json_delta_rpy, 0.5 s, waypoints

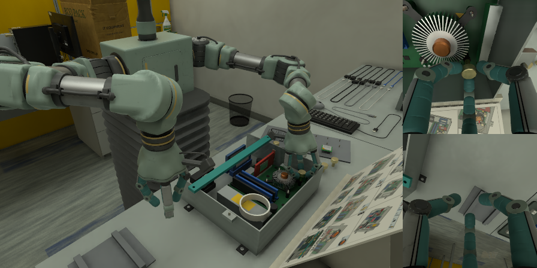R 495 -303 185, 0 0 -100, 1 -100 0, 32, tips 0 -24 146, 21 12 147, -21 12 147. L 586 139 67, 17 13 -98, -58 81 1, 24, tips 0 20 146, 16 -13 146, -16 -11 147. Base. Camera 840 -520 587, -63 59 -51, 69 72 -2

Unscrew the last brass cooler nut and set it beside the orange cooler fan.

{"right": {"position": {"x": 0.5, "y": 0.2, "z": -0.3}, "rotation": {"roll": -0.1, "pitch": 0.0, "yaw": 0.0}, "thumb": {"thumb_x": 0.0, "thumb_y": -0.2, "thumb_z": 0.1}, "index": {"index_x": -0.5, "index_y": 0.4, "index_z": -0.2}, "middle": {"middle_x": 0.2, "middle_y": 0.0, "middle_z": 0.0}}, "left": {"position": {"x": 1.4, "y": 0.6, "z": 5.4}, "rotation": {"roll": 4.4, "pitch": 5.6, "yaw": -33.3}, "grip": 0.18, "thumb": {"thumb_x": 0.0, "thumb_y": -1.0, "thumb_z": 0.0}, "index": {"index_x": 0.1, "index_y": 1.1, "index_z": -1.0}, "middle": {"middle_x": -3.1, "middle_y": 0.1, "middle_z": -0.6}}, "base": {"forward": 0.0, "left": -0.1, "turn_left": 0.0}}
